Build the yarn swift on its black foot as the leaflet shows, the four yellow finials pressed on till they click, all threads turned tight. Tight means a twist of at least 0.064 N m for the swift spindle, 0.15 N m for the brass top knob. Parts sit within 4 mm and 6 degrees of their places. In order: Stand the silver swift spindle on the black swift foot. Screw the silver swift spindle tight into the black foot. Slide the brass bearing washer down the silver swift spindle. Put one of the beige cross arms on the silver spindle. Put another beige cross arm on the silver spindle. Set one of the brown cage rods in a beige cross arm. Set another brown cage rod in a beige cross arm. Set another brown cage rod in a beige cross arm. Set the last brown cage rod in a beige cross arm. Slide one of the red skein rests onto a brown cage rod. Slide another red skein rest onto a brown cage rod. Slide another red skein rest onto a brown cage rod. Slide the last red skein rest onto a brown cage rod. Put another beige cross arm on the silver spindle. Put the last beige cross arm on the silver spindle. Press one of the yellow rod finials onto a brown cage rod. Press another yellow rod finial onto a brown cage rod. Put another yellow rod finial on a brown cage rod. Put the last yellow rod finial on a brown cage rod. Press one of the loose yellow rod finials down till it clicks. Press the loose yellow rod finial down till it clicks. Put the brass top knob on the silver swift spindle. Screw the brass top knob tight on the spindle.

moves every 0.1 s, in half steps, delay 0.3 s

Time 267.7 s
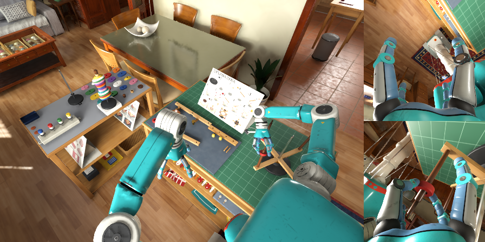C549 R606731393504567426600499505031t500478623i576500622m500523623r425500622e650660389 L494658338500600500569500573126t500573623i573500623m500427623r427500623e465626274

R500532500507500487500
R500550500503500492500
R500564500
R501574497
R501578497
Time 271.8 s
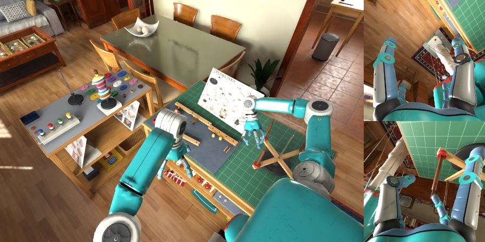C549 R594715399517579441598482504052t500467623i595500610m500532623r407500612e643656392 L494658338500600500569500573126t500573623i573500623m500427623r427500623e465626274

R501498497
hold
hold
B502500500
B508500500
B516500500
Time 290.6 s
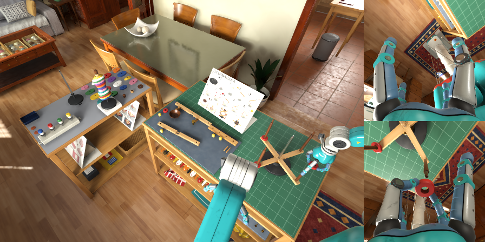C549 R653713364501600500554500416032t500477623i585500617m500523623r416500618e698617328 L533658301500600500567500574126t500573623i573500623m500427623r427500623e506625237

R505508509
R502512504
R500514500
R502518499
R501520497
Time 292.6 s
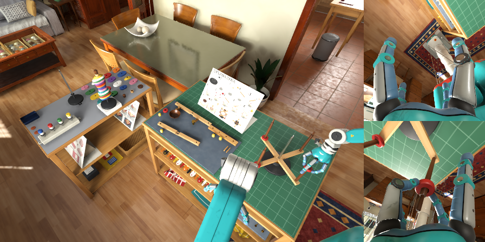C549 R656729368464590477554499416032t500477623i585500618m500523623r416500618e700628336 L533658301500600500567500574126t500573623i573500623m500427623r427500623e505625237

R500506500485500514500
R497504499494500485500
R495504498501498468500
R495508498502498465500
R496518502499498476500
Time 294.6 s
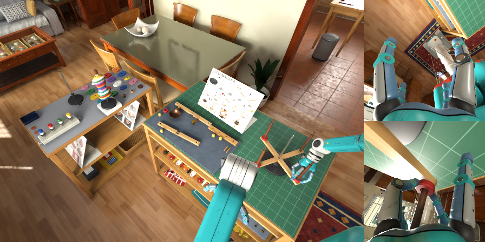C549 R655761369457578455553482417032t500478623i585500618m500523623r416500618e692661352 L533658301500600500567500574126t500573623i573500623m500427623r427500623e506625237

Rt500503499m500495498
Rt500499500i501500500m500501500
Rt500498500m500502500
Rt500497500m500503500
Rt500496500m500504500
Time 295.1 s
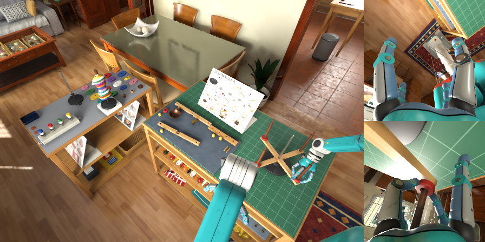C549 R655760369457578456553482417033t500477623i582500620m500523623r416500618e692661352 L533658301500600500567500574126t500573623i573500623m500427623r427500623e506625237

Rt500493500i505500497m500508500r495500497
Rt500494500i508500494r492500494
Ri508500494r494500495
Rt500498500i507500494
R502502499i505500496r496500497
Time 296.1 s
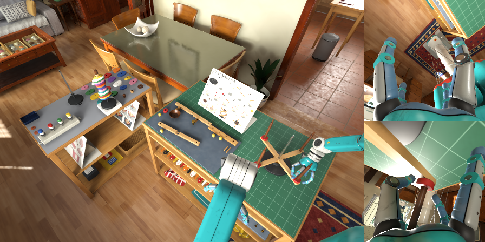C549 R657759370457578456553482417052t500467623i596500609m500533623r408500613e693660352 L533658301500600500567500574126t500573623i573500623m500427623r427500623e506625237

R478438549
R475418544i502500498
R483400529
R493390513
R496384502
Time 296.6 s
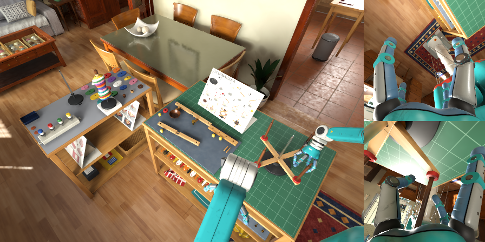C549 R656742381457578456553482417052t500467623i596500609m500533623r404500609e692654352 L533658301500600500567500574126t500573623i573500623m500427623r427500623e506625237

R488392495502494499500
R472404490505488497500
R440436479510478493500
R406472470517466489500
R395496466519460488500
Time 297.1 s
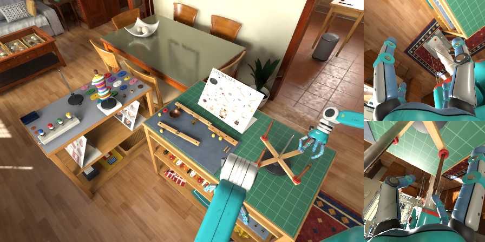C549 R653715382459579456555483418052t500467623i596500609m500533623r404500609e696641346 L533658301500600500567500574126t500573623i573500623m500427623r427500623e506625237

R403502469518464491500
R422500475514472493500
R443500480512478494500e470512524
R469500487507486496500
R487500493
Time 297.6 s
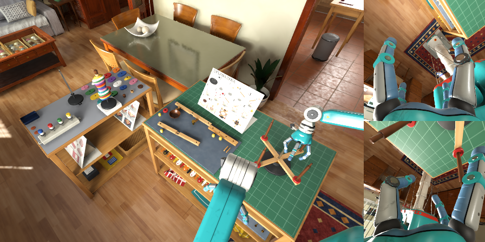C549 R629709374480589459577488437052t500467623i596500609m500533623r404500609e692641349 L533658301500600500567500574126t500573623i573500623m500427623r427500623e506625237

hold
hold
R502502499
B502500500
B506500500
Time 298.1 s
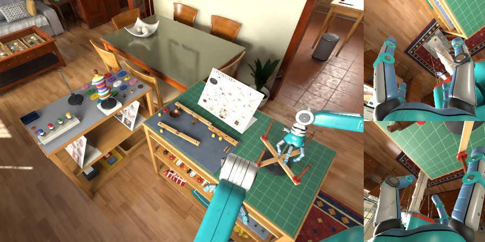C549 R624709372486591461581489443052t500467623i596500609m500533623r404500609e688643352 L533658301500600500567500574126t500573623i573500623m500427623r427500623e506626237

B513500500
B519500500
B525500499
B531500499
B537500498
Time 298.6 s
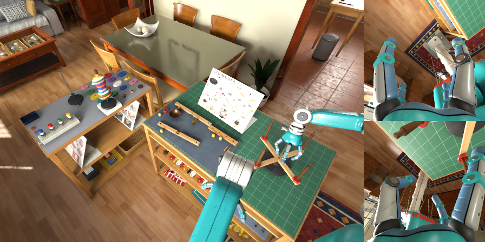C549 R621709375485591461581489443052t500467623i596500609m500533623r404500609e686643354 L530657304500600501567500574126t500573623i573500623m500427623r427500623e503626239

B543500498
B548500497
B552500497
B557499496
B561499496
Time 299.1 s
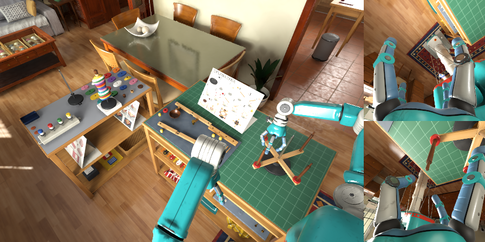C549 R606709388485591461581489443052t500467623i596500609m500533623r404500609e672643367 L515658317500600501567500574126t500573623i573500623m500427623r427500623e490626251

B564499496
B567499497
B569499497
B570499497
B573499498
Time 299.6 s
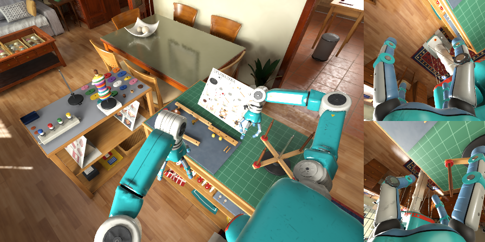C549 R582709410485591461581489443052t500467623i596500609m500533623r404500609e649643387 L491658340500600500568500573126t500573623i573500623m500427623r427500623e466626273

B574498499
B572499500
B573499502
B572499502
B570499502
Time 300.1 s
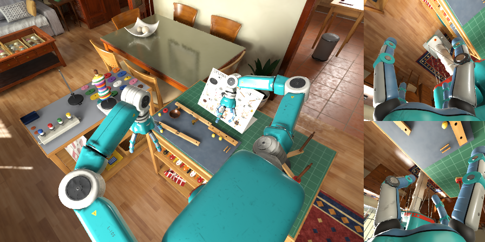C549 R555709437485591461580488441052t500467623i596500609m500533623r404500609e622643412 L463658368500600500569500572126t500573623i573500623m500427623r427500623e437625301

B567499501
B564499500
B560499500
B557499501
B554499500
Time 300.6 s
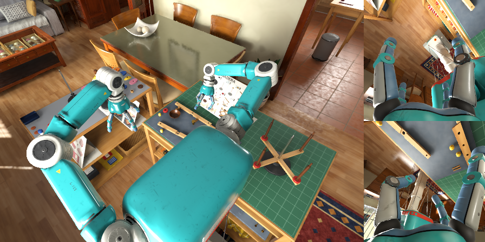C549 R529708462484591463580490441052t500467623i596500609m500533623r404500609e593640440 L437656392499600502569500572126t500573623i573500623m500427623r427500623e404624331

B549499501
B544499503
B538499505
B533499505
B527499505
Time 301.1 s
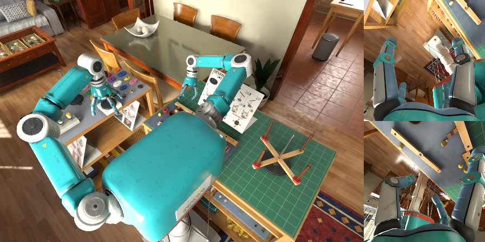C549 R508709483484591462579489440052t500467623i596500609m500533623r404500609e571642461 L415657415500600501570500571126t500573623i573500623m500427623r427500623e384625353

B520499505
B514499506
B508499506
hold
hold
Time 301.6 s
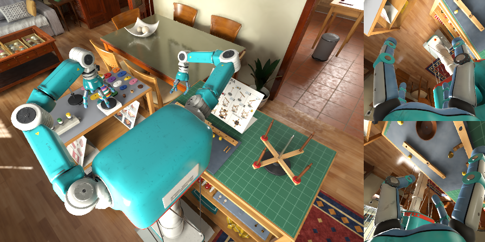C549 R497710493484591462579489440052t500467623i596500609m500533623r404500609e562643469 L404658425500600500570500571126t500573623i573500623m500427623r427500623e375625362

hold
hold
hold
hold
hold
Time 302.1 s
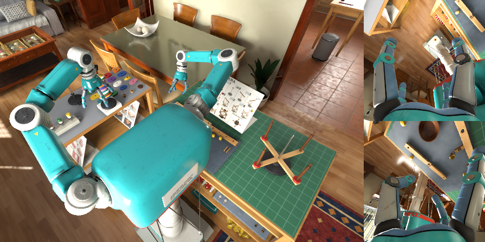C549 R495710494484591462580489441052t500467623i596500609m500533623r404500609e559643472 L403658425500600501569500572126t500573623i573500623m500427623r427500623e373625362

hold
R490518507506490499500t500501500m500499500 B500500500
R474544520512480501500
R459566530518470500500
R451580536522462500500
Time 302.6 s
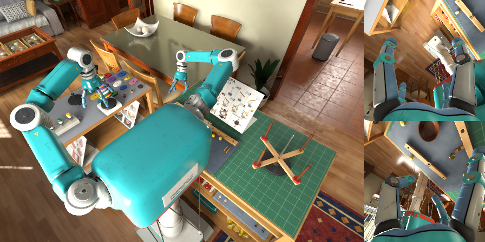C549 R495710494485591462580489441052t500467623i596500609m500533623r404500609e559643472 L403658425500600500569500572126t500573623i573500623m500427623r427500623e374625362

R444592540525456501500
R442596541527456500500
R443598543527456500500
R443598543527454500500
R444594540527456500500
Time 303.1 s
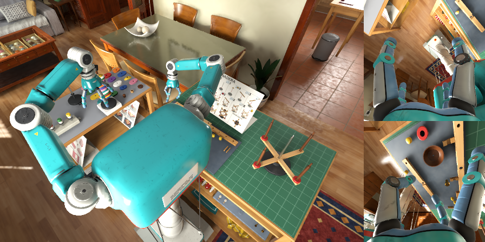C549 R481735505496598478597498474050t500468623i596500609m500532623r404500609e542659483 L403658425500600500569500572126t500573623i573500623m500427623r427500623e374625362

R452586534525462501500
R469572523517474502500
R486556512510488502500
R496530505504496500500
hold
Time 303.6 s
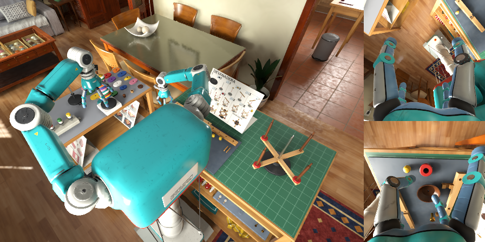C549 R467760515500600498599500510050t500468623i596500609m500532623r404500609e525675485 L402658425500600500569500572126t500573623i573500623m500427623r427500623e374625362

R502496499
hold
hold
hold
hold
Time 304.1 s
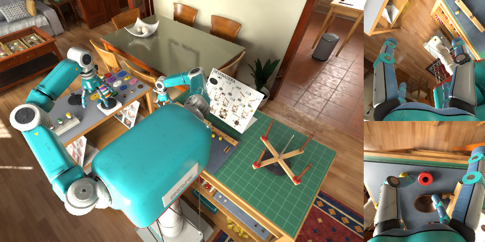C549 R467764516500600500599500512050t500468623i596500609m500532623r404500609e523677485 L402658425500600500569500572126t500573623i573500623m500427623r427500623e374625362

hold
R502494499
R500492500
hold
hold
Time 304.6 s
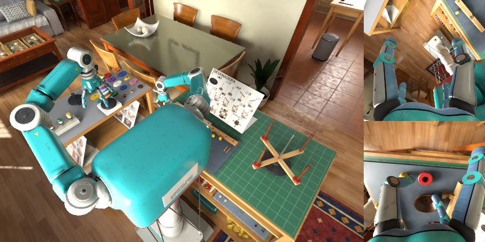C549 R467764516500600500599500512050t500468623i596500609m500532623r404500609e523677485 L402658425500600500569500572126t500573623i573500623m500427623r427500623e374625362

R502500499
R504514498
R504528498
R504532500
R504530500
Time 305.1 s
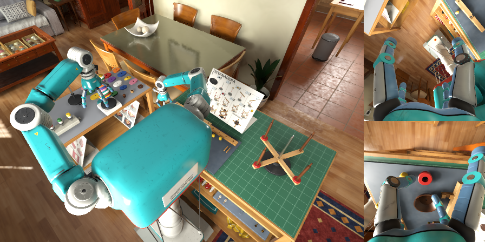C549 R467764516500600500599500512050t500468623i596500609m500532623r404500609e523677485 L402658425500600500569500572126t500573623i573500623m500427623r427500623e374625362

R504526500
R502522499
R502518499
R501514497
R499508498
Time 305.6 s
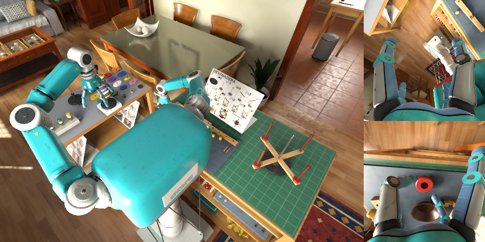C549 R467772516500600500599500512050t500468623i596500609m500532623r404500609e521682484 L402658425500600500569500572126t500573623i573500623m500427623r427500623e374625362

R500504500
R502500499
hold
hold
Rt500504500m500496500
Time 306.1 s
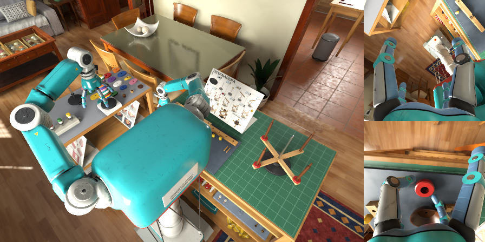C549 R467776516500600500599500512050t500468623i596500609m500532623r404500609e519685483 L402658425500600500569500572126t500573623i573500623m500427623r427500623e374625362

Rt500505500m500495500
Rt500505500m500495500
Rt500505500m500495500
Rt500505500m500495500
Rt500505500m500495500
Rt500505500m500495500
Rt500502499m500497499
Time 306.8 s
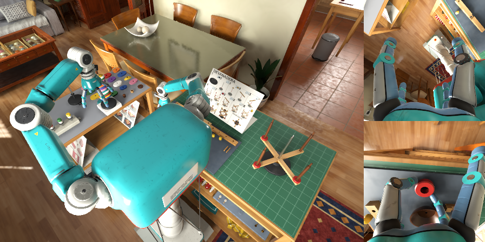C549 R467776516500600500599500512039t500474623i596500609m500527623r404500609e519685483 L402658425500600500569500572126t500573623i573500623m500427623r427500623e374625362

Rt500505497i497500502m500491496r501500501
Rt500508496i495500504m500487494r505500504
R502494499i495500504m500488495r507500505
R502474499t500509497i495500504e505478506
R503450501501502502500i495500504r505500504
R514438502501514502500i494500504r506500504
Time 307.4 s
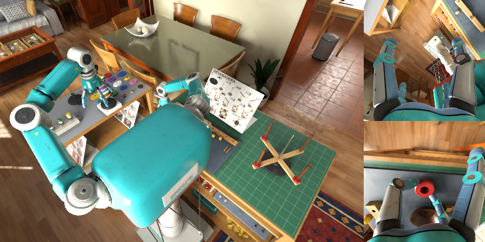C549 R467776516500600500599500512032t500478623i593500611m500523623r405500610e519685483 L402658425500600500569500572126t500573623i573500623m500427623r427500623e374625362

R533438503498528501500i494500504
R554440508498544501500i494500504r506500504
R566442511500558500500i494500503r506500503
R573444512500564500500i494500503r506500503
R576444513498564501500i494500503
